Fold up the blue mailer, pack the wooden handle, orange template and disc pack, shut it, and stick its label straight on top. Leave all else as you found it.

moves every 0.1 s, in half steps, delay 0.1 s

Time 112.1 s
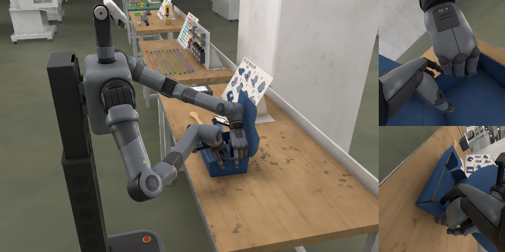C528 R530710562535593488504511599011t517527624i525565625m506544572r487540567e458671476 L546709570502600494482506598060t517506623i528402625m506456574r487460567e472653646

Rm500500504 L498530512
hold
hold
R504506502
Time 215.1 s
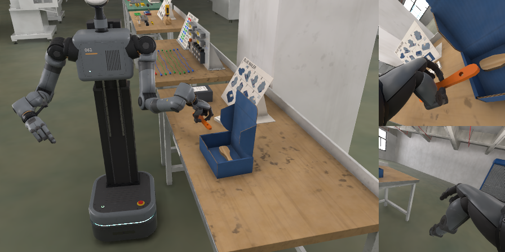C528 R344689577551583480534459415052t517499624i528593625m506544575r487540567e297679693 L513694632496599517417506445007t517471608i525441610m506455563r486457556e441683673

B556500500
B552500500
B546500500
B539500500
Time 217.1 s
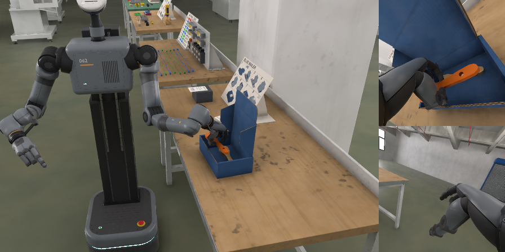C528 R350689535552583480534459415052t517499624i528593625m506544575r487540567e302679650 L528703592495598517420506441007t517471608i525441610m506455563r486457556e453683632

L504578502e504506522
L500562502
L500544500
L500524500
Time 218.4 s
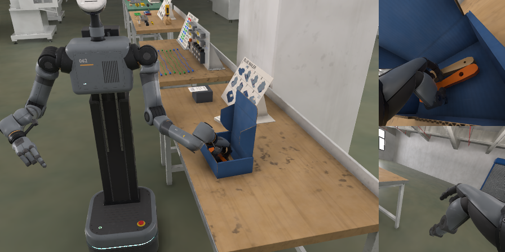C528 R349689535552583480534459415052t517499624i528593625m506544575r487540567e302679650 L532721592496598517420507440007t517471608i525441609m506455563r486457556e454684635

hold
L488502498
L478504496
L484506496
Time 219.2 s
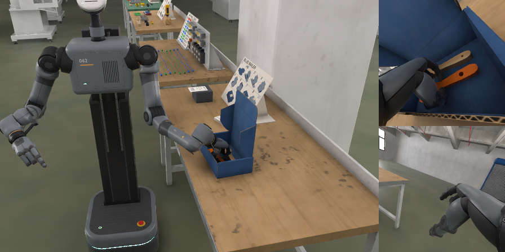C528 R350689535552583480534459415052t517499624i528593625m506544575r487540567e302679650 L531723592495598517420506440007t517471608i525441610m506455563r486457556e453684635

L500498500
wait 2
L502502500t504484491i499516489m500500501
L504504500t503485493i499515490
Lt501495498i499506497m500500501
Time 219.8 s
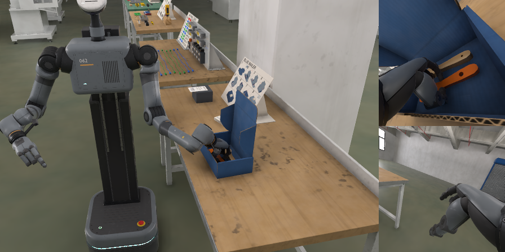C528 R350689535552583480534459415052t517499624i528593625m506544575r487540567e302679650 L531723592495598517420506440006t517471608i525441610m506455563r486457556e453684635

Lt501501500i500499500m500500499
Lt501502500m500500499
Lt500503500i500498500
Lt500503500i500497500
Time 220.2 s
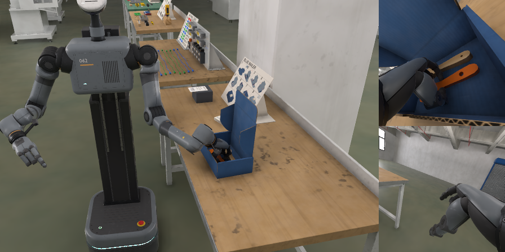C528 R350689535552583480534459415052t517499624i528593625m506544575r487540567e302679650 L531724592495598517420506440008t517473608i525440610m506455563r486457556e453684635

Lt500505500i501492500m500500502r500501502
Lt501502500m500500506r500501505
Lt501500500i501495499m500502507r500501505
Lt500498500m500501508r500501505
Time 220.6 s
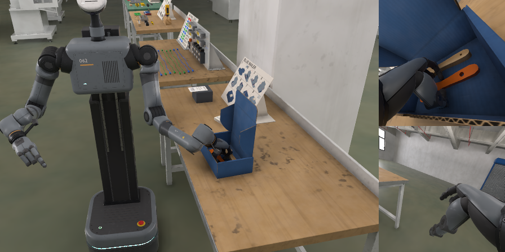C528 R350689535552583480534459415052t517499624i528593625m506544575r487540567e302679650 L531723592495598517420506440016t517477608i526433610m506456567r487458560e453684635

Lm500500506r500501505
Li500501500r500501505
hold
Lm500500501
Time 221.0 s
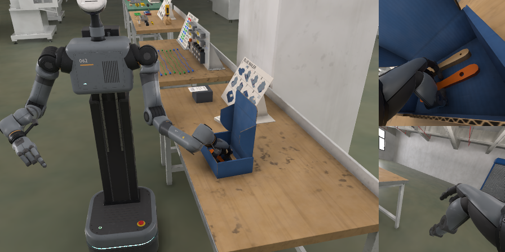C528 R350689535552583480534459415052t517499624i528593625m506544575r487540567e302679650 L531723592495598517420506440014t517475608i526433609m506456574r487460566e453684635

Lm500500501
L500494500
L502470502
L500440500
L492422498
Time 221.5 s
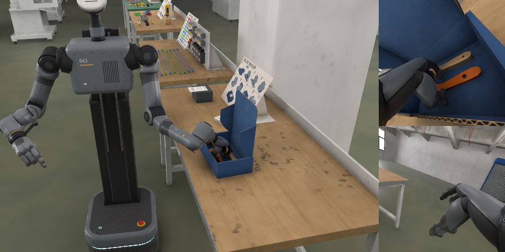C528 R350689535552583480534459415052t517499624i528593625m506544575r487540567e302679650 L531719592495598517420506440014t517475608i526433609m506456575r487460567e453684635

L482416496
L466420491
L452430487500502500500t500503500i500497500
L448450487500514502500t500508500i501491500
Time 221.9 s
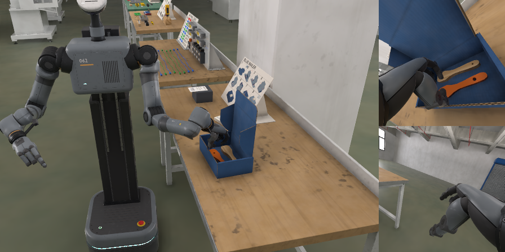C528 R350689535552583480534459415052t517499624i528593625m506544575r487540567e302679650 L526701591495599516420506440014t517475608i526433609m506456575r487460567e453683632

L448468485500526504500t500513504i501486504e484508520
L452484485498534504500t500516511i501483512e495512536
L458492485498536504500t500516514i501484515e497512542
L460496487498538504500t500518511i501483511e497510540
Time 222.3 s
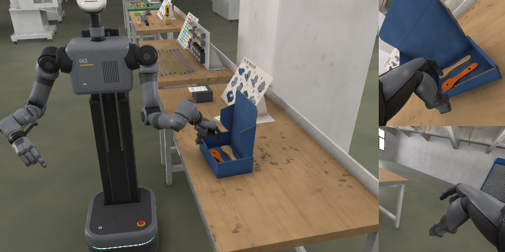C528 R350689535552583480534459415052t517499624i528593625m506544575r487540567e302679650 L515695587497599516409504458037t517490615i527416618m506456575r487460567e449685636

L460496485496536504500t500514506i501491505e491508536
L460494485496536504500i500494501e495506534
L460494485496538506500e509506538
L462496487498538506500e509506538
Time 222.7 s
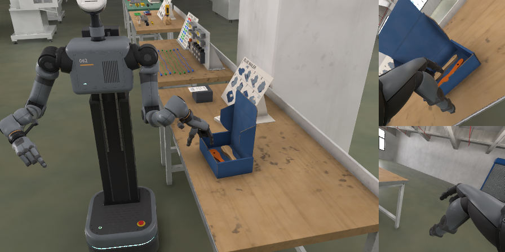C528 R349689535552583480534459415052t517499624i528593625m506544575r487540567e302679650 L507694584499599514401501484061t517506624i528402625m506456575r487460567e448687644

L462496487498538504500e499504532
L460496485496536504500e493502528
L460496485496536504500
L460494485496538504500
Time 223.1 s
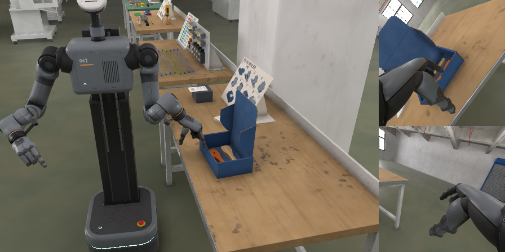C528 R350689535552583480534459415052t517499624i528593625m506544575r487540567e302679650 L498693581500599513401498513061t517506624i528401625m506456575r487460567e449688652

L460494487498536504500
L462494487498536504500e505500524
L462494485496538504500e531500531
L460496485496538506500e553496533
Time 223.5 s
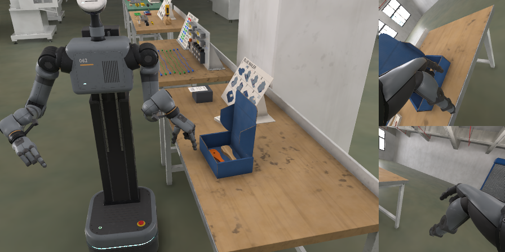C528 R350689535552583480534459415052t517499624i528593625m506544575r487540567e302679650 L489692577500599511409496540061t517506624i528401625m506456575r487460567e449688657

L460496487496536506500e557494531
L462496487498536504500e539494525
L462494487498538504500e518496516
L460494485496538506500e508498512
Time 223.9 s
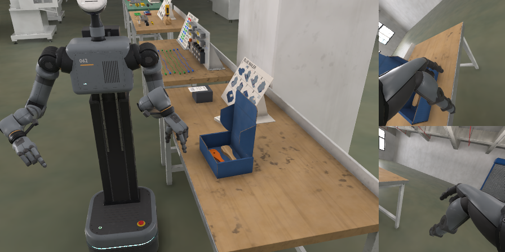C528 R350689535552583480534459415052t517499624i528593625m506544575r487540567e302679650 L481691574500600509424495564061t517506624i528401625m506456575r487460567e459687663

L460494485496536506500
L462496487496536504500
L462496487496538504500
L462496487498538504500
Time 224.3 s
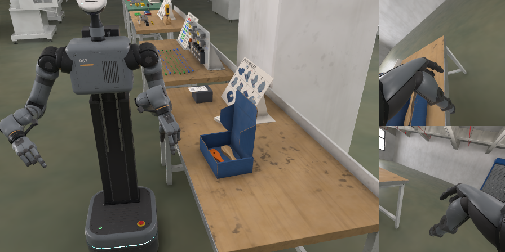C528 R350689535552583480534459415052t517499624i528593625m506544575r487540567e302679650 L472690571499600506445494583061t517506624i528401625m506456575r487460567e461686665

L464494487498534504500
L478496492498520504500
hold
L500500500
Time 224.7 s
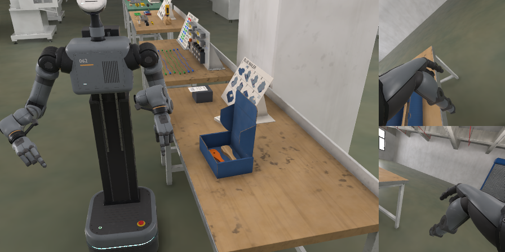C528 R350689535552583480534459415052t517499624i528593625m506544575r487540567e302679650 L466689569498600505463494593061t517506624i528401625m506456575r487460567e462686666

hold
hold
B505500500
B513500499
B522500498
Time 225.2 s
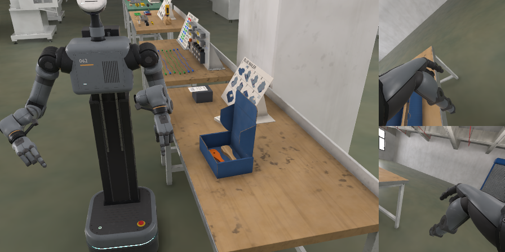C528 R350689535552583480534459416052t517499624i528593625m506544575r487540567e302679650 L466689569498600505463495593061t517506624i528401625m506456575r487460567e462686665

B531500497
B540500496
B547500495
B554500494
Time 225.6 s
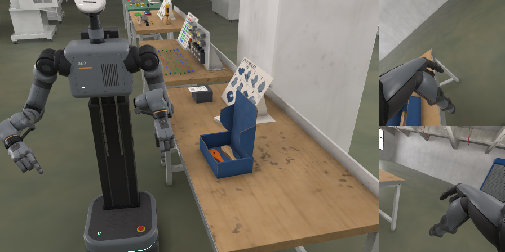C528 R350689523551583480533459415052t517499624i528593625m506544575r487540567e303679637 L467689555498600505463495593061t517506624i528401625m506456575r487460567e464686652

B559499493
B563499493
B566499494
B569500495
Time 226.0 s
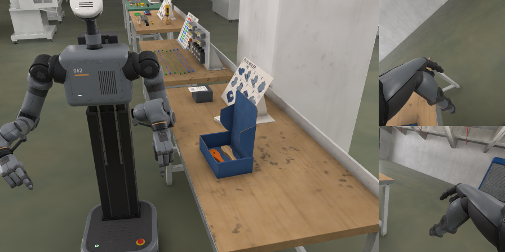C528 R350689498551583479531459414052t517499624i528593625m506544575r487540567e306679614 L468689528498600505465494594061t517506624i528401625m506456575r487460567e466686625

B570500494
B568500493
B566499492
B563499493
